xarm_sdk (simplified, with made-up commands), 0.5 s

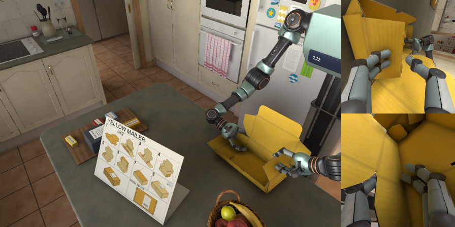R 458 -103 35, -18 94 -28, 81 -1 -59, 32, tips 0 -31 145, 12 22 146, -12 14 145. L 510 91 138, 3 -80 -60, 2 -60 80, 30, tips 0 24 145, 12 -23 147, -12 -24 147. Base. Camera 1219 407 942, -41 -66 -63, -83 56 -4
right.set_servo_cartesian([457.6, -102.7, 35.4, -115.1, -49.4, 30.6])
right.set_gripper_position(215)
right.move_thumb(0.0, -31.3, 144.9)
right.move_index(11.5, 21.6, 145.8)
right.move_middle(-11.5, 13.8, 144.7)
left.set_servo_cartesian([509.7, 91.0, 138.3, 126.6, -0.4, 2.1])
left.set_gripper_position(202)
left.move_thumb(0.0, 23.6, 145.4)
left.move_index(11.5, -23.2, 146.8)
left.move_middle(-11.5, -23.8, 146.6)
base.move(0.0, 0.0, 0.0)

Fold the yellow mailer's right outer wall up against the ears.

right.set_servo_cartesian([449.1, -105.3, 22.6, -110.2, -46.4, 26.3])
right.set_gripper_position(229)
right.move_thumb(0.0, -29.0, 144.7)
right.move_index(11.5, 21.5, 145.9)
right.move_middle(-11.5, 23.7, 146.5)
left.set_servo_cartesian([511.0, 92.0, 121.1, 123.5, 0.0, 2.1])
left.set_gripper_position(198)
left.move_thumb(0.0, 23.8, 145.5)
left.move_index(11.5, -22.9, 147.0)
left.move_middle(-11.5, -22.8, 146.3)
base.move(0.1, 0.0, 0.0)
